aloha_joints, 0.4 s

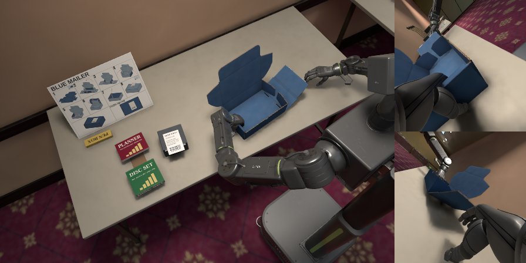R joints 17 59 -44 72 -30 44 72, 480 -329 807, 28 38 -88, 52 71 47, 62, tips 13 2 105, 18 76 106, 4 76 106, -10 77 102, -22 76 91. L joints 42 31 -60 69 85 -62 -70, 510 134 776, 1 6 -100, -1 100 6, 6, tips 13 -31 104, 17 -50 104, 3 -49 104, -11 -49 102, -23 -49 92. Torso joints 771. Base. Camera -74 635 2112, 45 -22 -87, -57 -82 -9
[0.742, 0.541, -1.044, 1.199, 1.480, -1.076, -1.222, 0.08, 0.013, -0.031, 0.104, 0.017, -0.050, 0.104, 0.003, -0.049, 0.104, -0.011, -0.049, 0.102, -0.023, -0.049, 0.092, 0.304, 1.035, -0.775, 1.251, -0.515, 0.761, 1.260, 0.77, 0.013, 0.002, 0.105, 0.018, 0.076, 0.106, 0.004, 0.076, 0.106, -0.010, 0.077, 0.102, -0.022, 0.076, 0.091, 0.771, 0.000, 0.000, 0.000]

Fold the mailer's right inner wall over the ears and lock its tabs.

[0.742, 0.541, -1.043, 1.199, 1.479, -1.077, -1.222, 0.00, 0.017, -0.057, 0.090, 0.017, -0.040, 0.100, 0.003, -0.042, 0.102, -0.010, -0.045, 0.101, -0.023, -0.048, 0.092, 0.310, 1.010, -0.765, 1.226, -0.506, 0.796, 1.236, 0.68, 0.013, 0.005, 0.105, 0.018, 0.074, 0.106, 0.004, 0.074, 0.105, -0.010, 0.074, 0.102, -0.023, 0.075, 0.092, 0.771, 0.000, 0.000, 0.001]
